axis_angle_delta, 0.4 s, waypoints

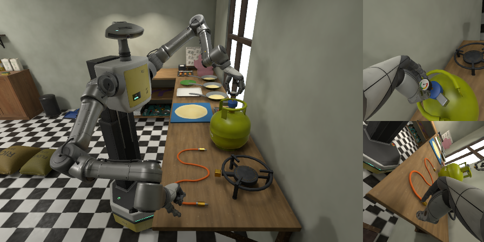R 596 -447 90, 38 13 -91, -32 95 0, 17, tips 15 27 134, 16 74 136, 7 47 80, -11 44 71. L 654 174 359, 0 0 -100, -100 2 0, 29, tips 15 -27 134, 26 -72 136, 6 -73 135, -11 -47 60. Base. Camera 816 -849 732, -38 79 -49, 90 43 -3

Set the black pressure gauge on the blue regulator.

right position: 0.0 0.0 0.0; gripper: 1.7; thumb: 0.0 0.0 0.0; index: -0.1 0.0 0.0; middle: 0.0 0.0 0.0; ring: 0.0 0.0 0.0
left position: 0.1 0.0 -1.2; rotation: -0.73 -0.68 -0.01 0.4; gripper: 1.5; thumb: 0.2 -2.7 -0.9; index: -0.2 1.4 -0.5; middle: 0.0 1.2 -0.5; ring: 0.0 0.1 0.0
base: 0.0 0.0 0.0
